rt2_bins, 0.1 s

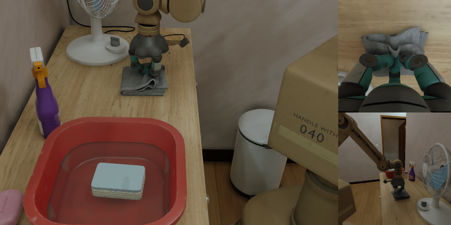R 362 -491 47, 0 0 -100, 97 26 0, 4, tips 0 -13 114, 10 6 113, -11 6 113. Camera 1014 226 624, -57 -56 -60, -71 70 3

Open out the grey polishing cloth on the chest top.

0 130 127 137 128 128 128 255 128 128 128 128 128 128 128 128 128
